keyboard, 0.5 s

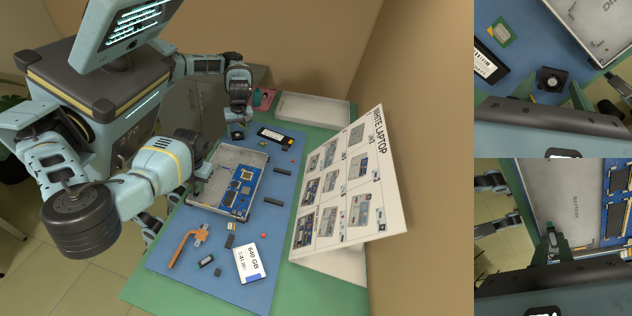R -131 613 469, 0 100 0, 94 0 -33, 19. L 8 609 767, -1 100 4, -99 0 -16, 66. Base. Camera 646, 0 71 71, 100 -1 0

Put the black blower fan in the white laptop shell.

R> r28 s1 L> f9
